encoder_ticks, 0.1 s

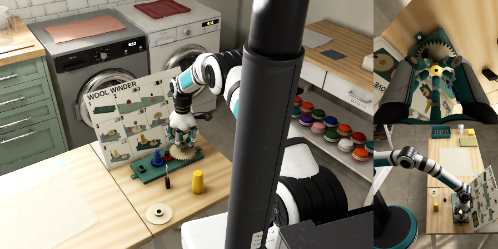R joints -4 67 61 0 52 -104, 742 50 71, 0 0 -100, -31 95 0, 32, tips 0 -24 146, 22 -7 146, 14 20 146, -14 19 146, -23 -7 146. Torso joints 759. Base. Camera -313 341 960, 77 -23 -59, -28 -96 0
2001,2816,2742,2050,2634,861,32,0,-24,146,22,-7,146,14,20,146,-14,19,146,-23,-7,146,759,0,0,2048

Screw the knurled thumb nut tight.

2002,2811,2752,2050,2625,576,31,0,-24,146,22,-7,146,14,20,146,-14,18,146,-23,-7,146,759,0,0,2048
